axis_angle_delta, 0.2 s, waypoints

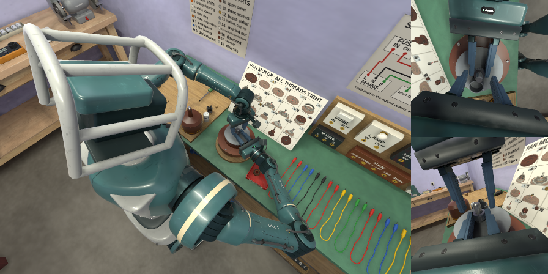R 449 -52 131, 28 96 -7, 96 -28 0, 25. L 451 -43 159, 0 0 -100, -92 40 0, 50. Base. Camera -10 -288 928, 36 37 -85, 67 -74 -3

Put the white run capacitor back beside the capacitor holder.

right position: 0.0 0.0 0.0; rotation: -0.93 -0.27 -0.23 0.1; gripper: 1.5
left position: 0.0 0.0 1.2; rotation: 0.00 0.00 1.00 0.5
base: 0.0 0.0 0.0
